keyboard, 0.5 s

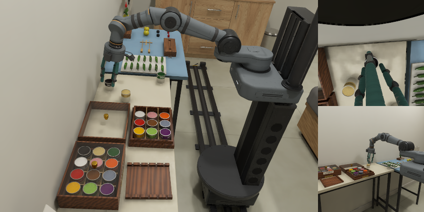R -201 747 1198, -18 98 1, -62 -12 78, 57. Base. Camera 802, 4 60 80, 100 -7 0

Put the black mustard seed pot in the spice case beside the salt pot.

> f4 x16
